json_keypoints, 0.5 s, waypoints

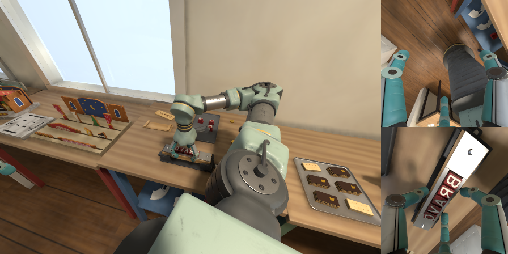R 272 -435 64, -1 -2 -100, -22 98 -1, 70, tips 0 -44 147, 36 22 147, -37 22 146. L 452 29 318, 0 0 -100, 0 -100 0, 142, tips 0 82 147, 71 -41 147, -71 -41 147. Base. Head -62 39. Camera 64 -78 554, 36 -68 -64, -89 -47 0
{"right": {"points": [273.5, -432.9, 184.3, 282.2, -478.8, 64.9, 262.8, -390.8, 63.7], "thumb": [0.0, -44.1, 147.0], "index": [36.4, 22.1, 146.8], "middle": [-36.5, 22.0, 146.4]}, "left": {"points": [451.8, 29.0, 437.9, 451.6, -51.9, 317.8, 451.4, 110.2, 318.0], "thumb": [0.0, 82.0, 146.6], "index": [71.1, -41.1, 146.5], "middle": [-71.1, -41.0, 146.5]}, "base": [0.0, 0.0, 0.000], "head": [-1.087, 0.686]}

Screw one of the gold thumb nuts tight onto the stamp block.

{"right": {"points": [272.9, -434.2, 210.1, 282.0, -478.7, 90.1, 262.6, -390.2, 90.0], "thumb": [0.0, -44.4, 147.0], "index": [37.4, 22.0, 146.4], "middle": [-37.5, 22.0, 146.4]}, "left": {"points": [451.8, 28.8, 437.9, 451.6, -51.9, 317.7, 451.5, 110.2, 318.1]}, "base": [0.0, 0.1, 0.000]}
